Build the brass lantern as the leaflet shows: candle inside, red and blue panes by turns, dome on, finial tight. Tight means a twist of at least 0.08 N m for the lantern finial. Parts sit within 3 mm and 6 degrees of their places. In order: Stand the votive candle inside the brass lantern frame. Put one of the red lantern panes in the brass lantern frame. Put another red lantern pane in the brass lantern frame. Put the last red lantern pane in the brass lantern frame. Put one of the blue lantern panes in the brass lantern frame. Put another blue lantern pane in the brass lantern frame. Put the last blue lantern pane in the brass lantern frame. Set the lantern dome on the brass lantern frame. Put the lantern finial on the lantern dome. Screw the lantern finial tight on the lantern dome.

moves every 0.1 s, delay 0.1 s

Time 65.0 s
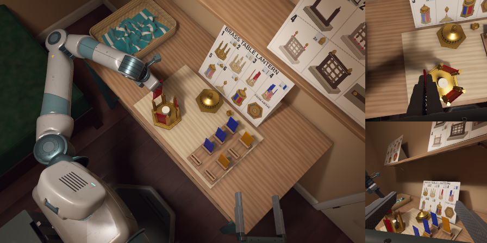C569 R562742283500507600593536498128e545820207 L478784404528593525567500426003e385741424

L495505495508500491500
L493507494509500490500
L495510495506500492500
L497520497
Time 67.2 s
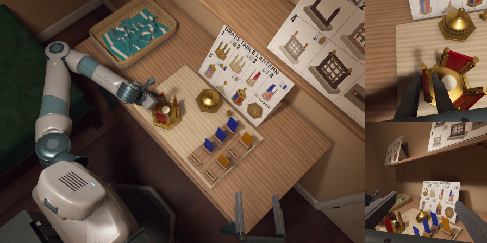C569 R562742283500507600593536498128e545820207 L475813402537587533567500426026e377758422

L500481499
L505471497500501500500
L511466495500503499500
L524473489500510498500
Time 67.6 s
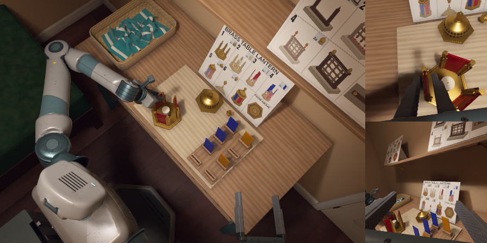C569 R562742283500507600593536498128e545820207 L477804402538586533566500425026e379754423

L535484484500516496500e519496503
L541493480500521495500e519499502
L541495480500522495500
L539495480500523495500
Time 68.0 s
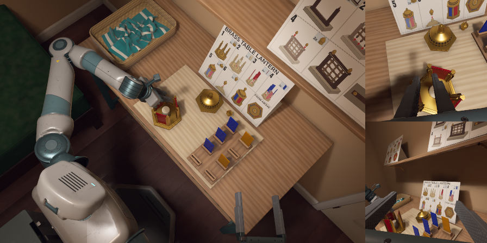C569 R562742283500507600593536497128e545820207 L488801397547585525551497414026e385753424

L537495481500523494500
L535496480500523494500
L533496480499523494500
L531497478499523494500
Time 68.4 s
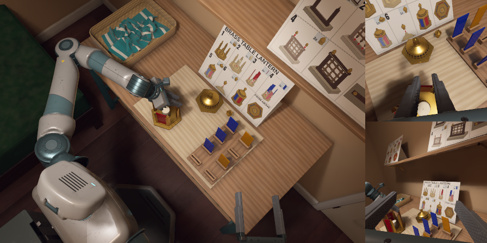C569 R562742283500507600593536498128e545820207 L501799390556582511526495404026e390755424

L529497476499523494500
L527497475500523494500e513503500
L526496473500523494500
L525496472500523494500
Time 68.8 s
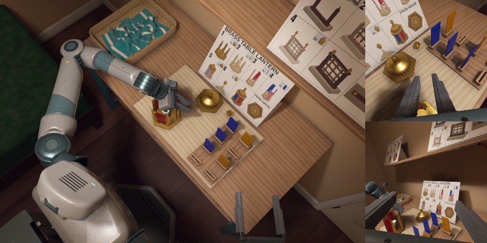C569 R562742283500507600593536497128e545820207 L511799382562578494498494400026e395756424

L523497471499523494500
L522497470499523494500
L520497468499523494500
L520497466500523494500
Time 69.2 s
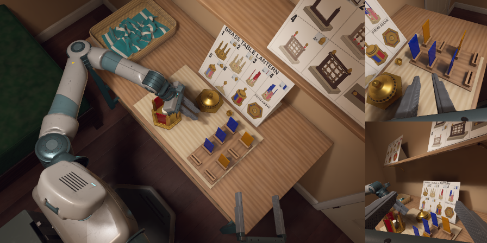C569 R562742283500507600593536497128e545820207 L520798372563574476471494405026e401758423

L518497465500523495500
L518498463500523495500e531507495
L516498462499522495500e531507494
L514498463499520495500e531507493
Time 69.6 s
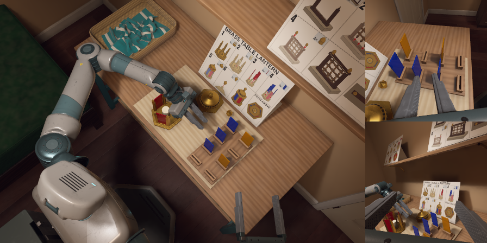C569 R562742283500507600593536497128e545820207 L526797360558570459445497416026e411760422

L512498466499518495500
L510498471500514496500
L507499476500511497500
L504499485
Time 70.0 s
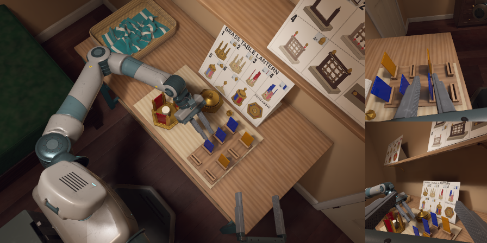C569 R562742283500507600593536497128e545820207 L531797349552567447429499429026e420763420

hold
L499499498500501500500
hold
hold
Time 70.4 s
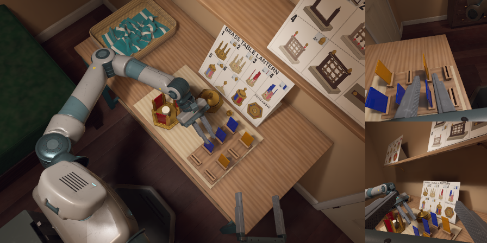C569 R562742283500507600593536498128e545820207 L532797346550567445426500432026e422763419

L501507498
L503515496
L504525495
L504529496
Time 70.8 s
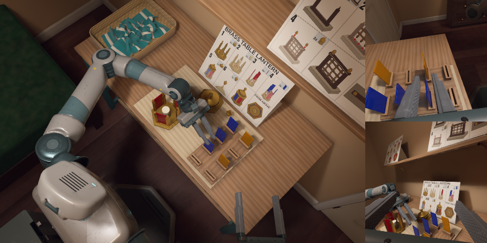C569 R562742283500507600593536498128e545820207 L533800345550567445426500433026e423766418

L502529498
L500523499
L498514499
hold
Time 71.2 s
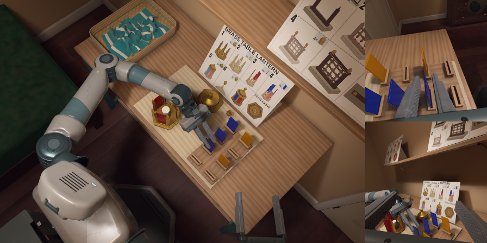C569 R562742283500507600593536498128e545820207 L534810344550567445426500433026e423771417

hold
hold
L499499500
hold
L499499501
L499499501
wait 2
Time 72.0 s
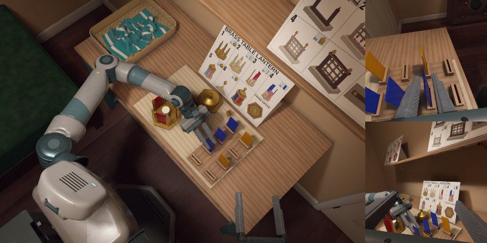C569 R562742283500507600593536498128e545820207 L534811345550567445426500433026e423771417

hold
L499499500500500500474
hold
hold
hold
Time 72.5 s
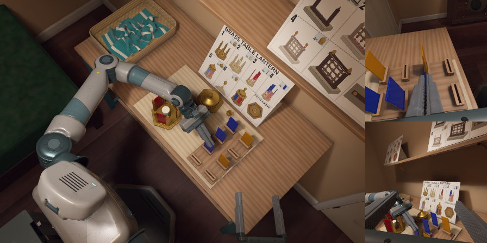C569 R562742283500507600593536498128e545820207 L534811345550567445426499433003e423771417

L499494500
L499486500
L495475501
L488467504500501499500
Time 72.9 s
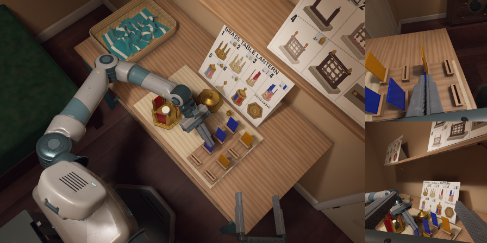C569 R562742283500507600593536498128e545820207 L533807345550567445426499433003e423769417

L475462508499504498500e480480510
L460462513499507499500
L448464516498510498500
L442465517497512498500
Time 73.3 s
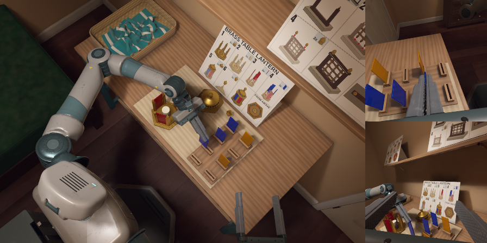C569 R562742283500507600593536498128e545820207 L523795349548566442422500437003e413763421

L440465518497514498500
L440465520497515499500
L441467523496515499500
L442470527496515499500
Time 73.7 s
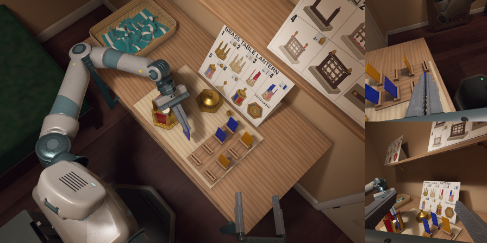C569 R562742283500507600593536498128e545820207 L500782357538562431412500452003e396760423

L443474533496515499500
L445478539496515498500e465492499
L450484545496514499500
L456490550496514499500
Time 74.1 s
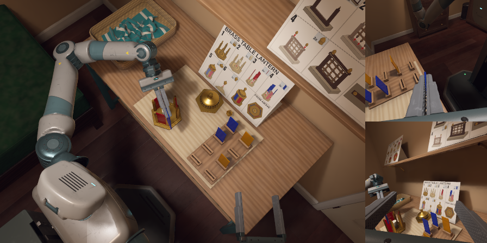C569 R562742283500507600593536498128e545820207 L482775371527558423406500467003e383757423

L462495550497512499500
L468499546498510500500
L475503536499507500500
L483508525499505500500
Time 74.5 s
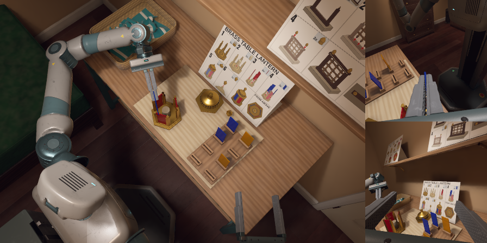C569 R562742283500507600593536498128e545820207 L472774385519556419403500477003e378757423

L490510514
L495507507
L498503502
hold
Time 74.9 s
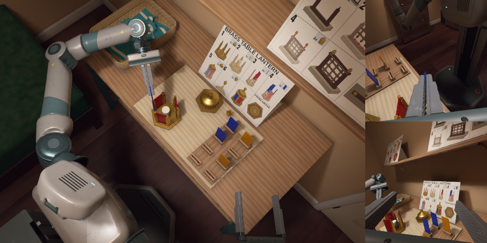C569 R562742283500507600593536498128e545820207 L470777389517555419402500479003e378758422

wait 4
L500499498
hold
hold
hold
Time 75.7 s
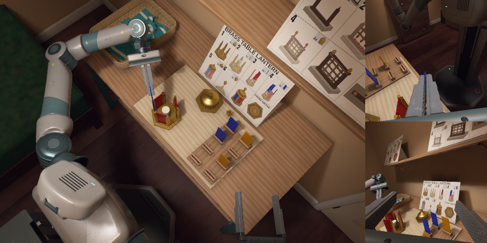C569 R562742283500507600593536498128e545820207 L470777388517556419402500479003e378758422

L499504498
L499508498500501500500
L498509500
L499506502501500500500
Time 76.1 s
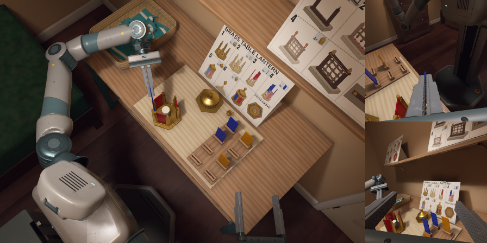C569 R562742283500507600593536498128e545820207 L470779388517555418402500480003e378759422

L500505498507500501500
L501506492512500502500
L501508489513500502500
L501512491509500502500
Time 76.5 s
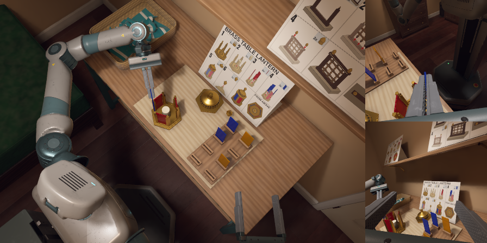C569 R562742283500507600593536498128e545820207 L470782387516564425402500480003e378758423

L500521494e501501500
L500530497e500507499
L500540498
L499545498
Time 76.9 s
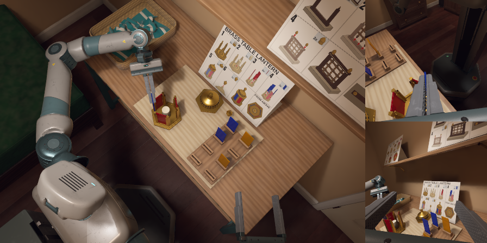C569 R562742283500507600593536498128e545820207 L471791386515567427402500480003e377759422

L499545498
L499541498
L500532498
L499523498
